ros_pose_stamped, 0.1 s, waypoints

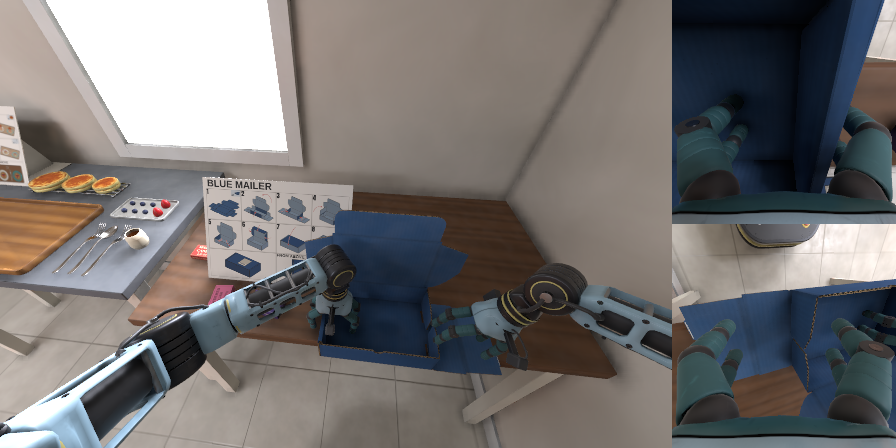R 389 -247 872, 3 34 -94, 7 94 34, 98, tips 19 -57 131, 19 57 131, -19 57 131, -19 -57 131. L 450 33 797, 0 2 -100, 5 100 2, 83, tips 19 50 131, 19 -50 131, -19 -50 131, -19 50 131. Base. Head 4 42. Camera 134 5 1421, 74 5 -67, 7 -100 0
right_pose: {position: {x: 0.3893, y: -0.2470, z: 0.8723}, orientation: {x: 0.039, y: 0.984, z: 0.171, w: 0.008}}
right_gripper: {position: 0.0980}
right_thumb: {thumb_x: 0.0187, thumb_y: -0.0575, thumb_z: 0.1312}
right_index: {index_x: 0.0186, index_y: 0.0568, index_z: 0.1312}
right_middle: {middle_x: -0.0186, middle_y: 0.0571, middle_z: 0.1315}
right_ring: {ring_x: -0.0186, ring_y: -0.0569, ring_z: 0.1313}
left_pose: {position: {x: 0.4498, y: 0.0335, z: 0.7971}, orientation: {x: -0.025, y: -1.000, z: -0.009, w: 0.001}}
left_gripper: {position: 0.0831}
left_thumb: {thumb_x: 0.0190, thumb_y: 0.0497, thumb_z: 0.1307}
left_index: {index_x: 0.0186, index_y: -0.0496, index_z: 0.1311}
left_middle: {middle_x: -0.0186, middle_y: -0.0497, middle_z: 0.1307}
left_ring: {ring_x: -0.0186, ring_y: 0.0496, ring_z: 0.1313}
base: {forward: 0.0000, left: 0.0000, turn_left: 0.000}
head: {pan: 0.070, tilt: 0.737}

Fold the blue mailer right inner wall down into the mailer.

right_pose: {position: {x: 0.3699, y: -0.3125, z: 0.8613}, orientation: {x: 0.071, y: 0.976, z: 0.206, w: 0.016}}
right_gripper: {position: 0.1003}
right_thumb: {thumb_x: 0.0187, thumb_y: -0.0584, thumb_z: 0.1312}
right_index: {index_x: 0.0186, index_y: 0.0582, index_z: 0.1311}
right_middle: {middle_x: -0.0186, middle_y: 0.0584, middle_z: 0.1314}
right_ring: {ring_x: -0.0186, ring_y: -0.0584, ring_z: 0.1312}
left_pose: {position: {x: 0.4495, y: 0.0343, z: 0.7878}, orientation: {x: -0.024, y: -0.999, z: -0.026, w: -0.003}}
left_gripper: {position: 0.0842}
left_thumb: {thumb_x: 0.0189, thumb_y: 0.0499, thumb_z: 0.1306}
left_index: {index_x: 0.0186, index_y: -0.0504, index_z: 0.1319}
left_middle: {middle_x: -0.0186, middle_y: -0.0483, middle_z: 0.1309}
left_ring: {ring_x: -0.0186, ring_y: 0.0495, ring_z: 0.1308}
head: {pan: 0.057, tilt: 0.741}
